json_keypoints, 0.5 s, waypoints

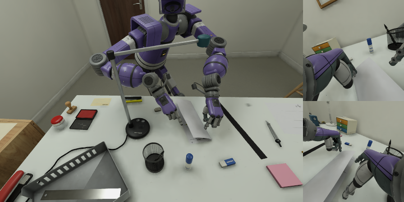R 483 -321 65, 16 36 -92, 93 -38 1, 71, tips 15 -12 123, 15 104 124, 7 43 74, -10 40 66. L 622 -263 52, 9 -37 -92, -84 47 -27, 0, tips 21 -44 80, 17 -47 124, 6 -44 74, -10 -40 66. Camera 817 -687 602, -62 42 -66, 61 78 -8
{"right": {"points": [463.6, -364.6, 175.0, 440.7, -303.7, 64.4, 524.8, -338.2, 65.3], "thumb": [14.9, -12.2, 123.0], "index": [15.0, 104.3, 124.2], "middle": [6.6, 43.2, 73.7], "ring": [-10.0, 40.2, 66.0]}, "left": {"points": [610.6, -218.5, 163.3, 613.1, -258.3, 49.7, 630.0, -267.6, 55.1], "thumb": [21.3, -44.2, 80.3], "index": [17.3, -47.0, 124.3], "middle": [6.2, -44.0, 74.2], "ring": [-10.1, -40.4, 66.1]}}

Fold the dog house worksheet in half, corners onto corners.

{"right": {"points": [460.3, -362.4, 122.8, 453.9, -280.5, 24.4, 532.8, -324.7, 24.1], "thumb": [15.0, -12.0, 122.9], "index": [15.0, 105.5, 123.9], "middle": [6.6, 43.5, 73.5], "ring": [-10.0, 40.2, 65.2]}, "left": {"points": [599.9, -239.0, 167.4, 601.6, -278.7, 53.7, 618.4, -288.1, 59.1], "thumb": [21.4, -43.9, 80.3], "index": [17.0, -47.7, 124.8], "middle": [6.5, -43.6, 74.7], "ring": [-10.1, -40.4, 66.0]}}
